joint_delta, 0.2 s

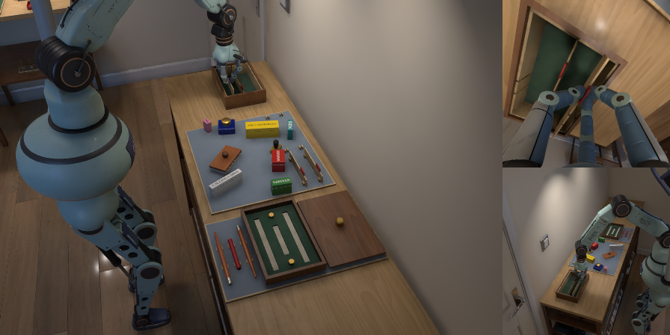R joints -26 44 97 -3 34 -151, 478 241 83, 3 2 -100, -100 1 -3, 0, tips 0 -10 147, 6 4 146, -5 4 146. Torso joints 319. Base. Camera 182 -1165 952, 19 72 -67, 96 -28 -3

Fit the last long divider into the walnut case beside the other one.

R497503510485481516499t500511494i489493492m512492492
